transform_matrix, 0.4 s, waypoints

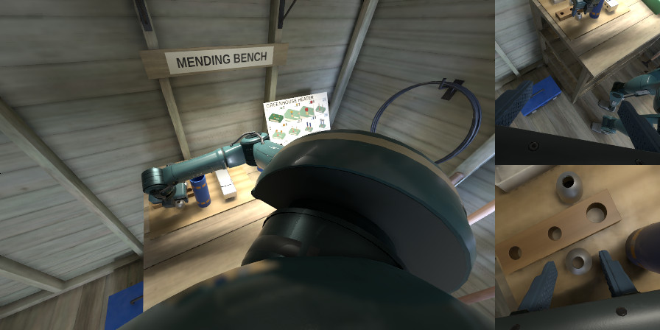R 517 -252 47, 26 -27 -93, -71 -70 0, 55. L 377 246 345, 16 -67 -73, -98 -20 -2, 110. Base. Head -57 41. Camera 75 -71 577, 41 -63 -66, -84 -54 0
right matrix: 0.653 -0.712 0.259 0.517 -0.660 -0.703 -0.267 -0.252 0.372 0.003 -0.928 0.047; gripper: 0.055
left matrix: 0.131 -0.979 0.156 0.377 -0.716 -0.202 -0.669 0.246 0.686 -0.024 -0.727 0.345; gripper: 0.110
base: 0.000 0.000 0.000
head: -0.997 0.720

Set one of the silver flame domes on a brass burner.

right matrix: 0.653 -0.711 0.260 0.517 -0.659 -0.703 -0.267 -0.253 0.372 0.003 -0.928 0.026
left matrix: 0.131 -0.979 0.156 0.377 -0.715 -0.202 -0.669 0.246 0.686 -0.024 -0.727 0.345
